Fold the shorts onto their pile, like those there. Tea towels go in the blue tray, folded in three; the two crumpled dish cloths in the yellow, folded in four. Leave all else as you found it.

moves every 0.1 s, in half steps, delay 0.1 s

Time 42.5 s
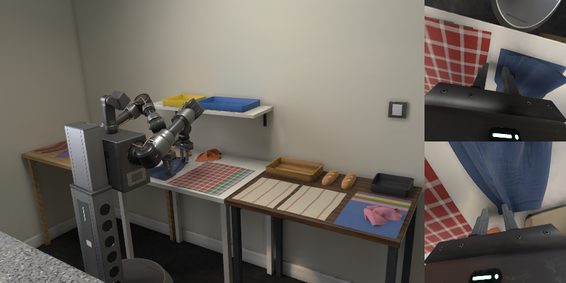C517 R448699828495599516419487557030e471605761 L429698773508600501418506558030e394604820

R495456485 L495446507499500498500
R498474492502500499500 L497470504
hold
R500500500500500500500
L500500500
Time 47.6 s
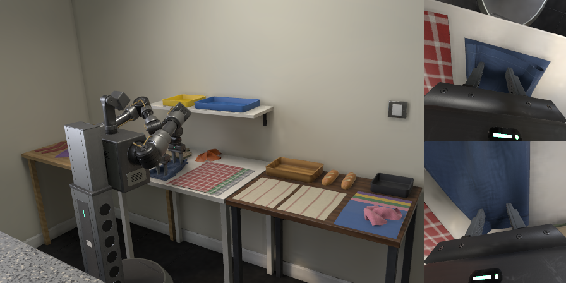C517 R436708834500600500418500557054e451613777 L417707785500600500418500558054e389611834

R508500494500500500508 L508500494500500500508
R508500494 L508500494
R508500494500500500508 L506500495500500500508
R508500494 L508500494
R508498494500500500508 L508500494500500500508
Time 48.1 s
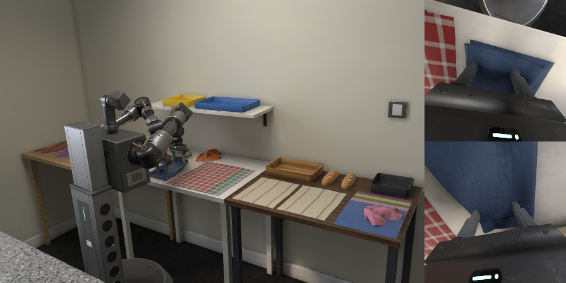C517 R438708833500600500418500557072e454613776 L419707784500600500418500558072e390611832

R508498494 L508500494
R508500494500500500508 L508500494500500500508
R508500494 L508500494
R506498495 L506498495
R504494498 L504494498
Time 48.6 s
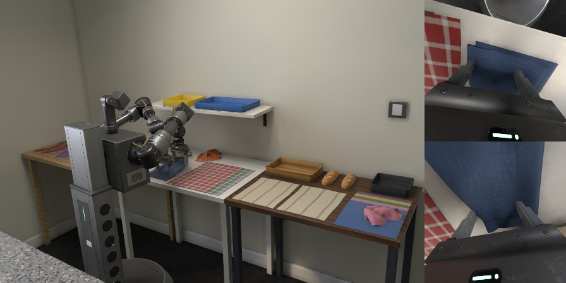C517 R440708831500600500418500557088e456612775 L421707782500600500418500558088e392612830

R500494500
R500496500
R500498500
hold
hold
R501482497499502498500 L496482502
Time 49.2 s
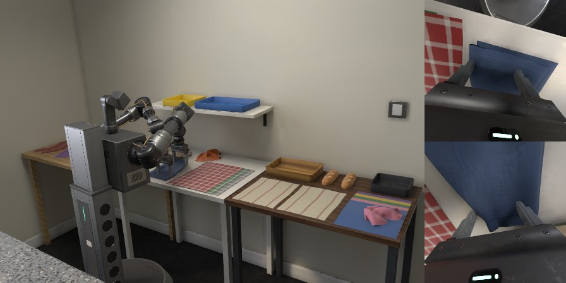C517 R441707831499600500418499557088e456611774 L421707782500600500418500558088e392611830

R502464495499504498500 L496464504500496500500
R503450492500506500500 L492450506500494500500
R504452489500508500492 L490452507500492500492
R507460487500512500500 L488460511500490500500
R508472485501516502500 L486472516500486500500
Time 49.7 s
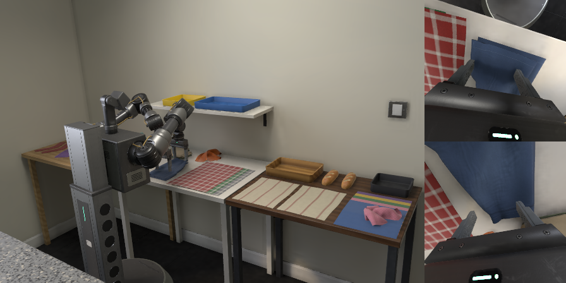C517 R441697830500600500421500561088e456606772 L419698784500600500416500554087e388605831

R511478481502520504500 L482478522497480499500
R514482475500526504500 L480480526496476497500
R515482472500530504500 L475482531496472497500
R516484470500534504500 L472484534496468497500
R515484468501536506500 L472486537495466498500
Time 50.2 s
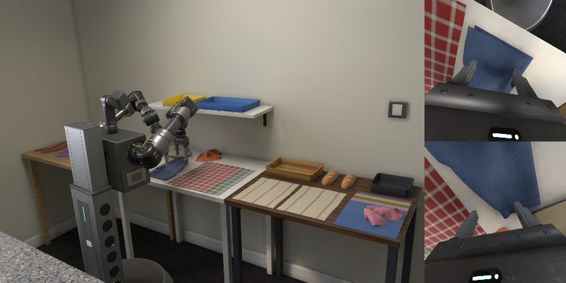C517 R444692824497600501435497576080e463603766 L414692790502600498407503537080e380602838

R516486465501540506500 L472486539495464498500
R514488466501542506500 L474488538495462498500
R511490468501542506500 L476490537495462498500e449496537
R509492469501540506500 L480492535494462496500
R503492471501540506500e533500468 L483492533496462496500
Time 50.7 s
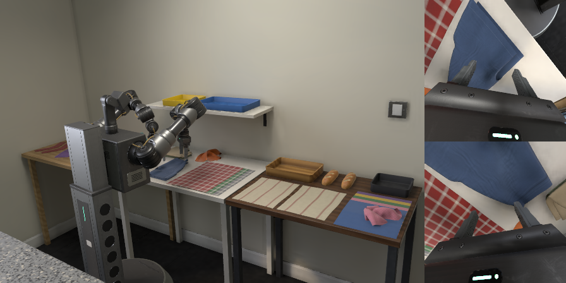C517 R448689816493600504465494594080e474603758 L408689799506600494400506506080e368602848

R501494475501538506500e528500472 L489494528496462497500
R495496478501536506490e524502477 L494496523495464498490
R489500479500534504500 L498500519496466500500
R486502480498534505500 L503502519496466500500
R481506480496534506500 L505504518496466500500
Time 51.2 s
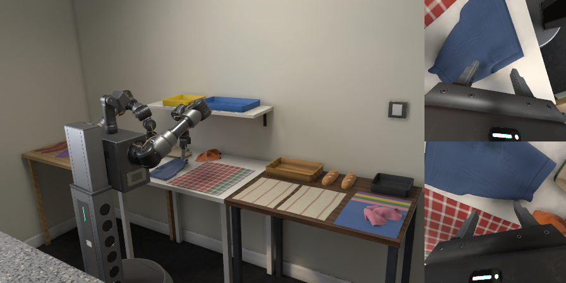C517 R447688810490599508496492600071e481604751 L406688805510599493404507475070e360603854

R478508480496536506500 L506508517494464501500
R473510478497536504500 L508510516494462501500
R472510476497536504500 L508512516494460501500
R472512476496534506500 L506512517494462501500
R473512478496534506500 L506512517495464503500
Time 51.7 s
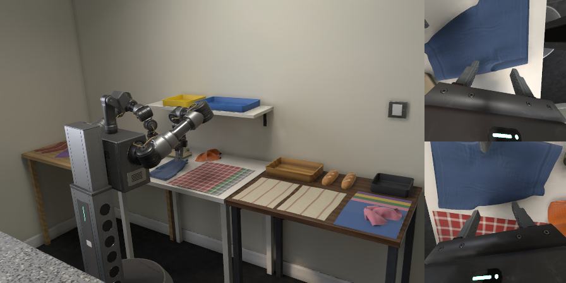C517 R441691805489599509527495596070e484607750 L408691810512599491416505445070e357606858

R474514480496532506500 L508512516495466503500
R475512481498530505500 L507512514496468500500
R476510483498526505500 L506510512496470500500e494508505
R478510484497522504500 L505510511496474500500
R482508487499518503500e496498502 L505508509498480501500
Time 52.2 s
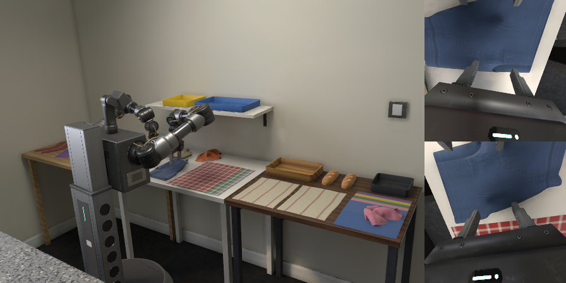C517 R435694800486599510551499586070e486610750 L409694813513599490435501424070e356610860

R487506491498514501500e497498504 L504506507498484501500
R493502495498508501500e498498501
hold
hold
hold
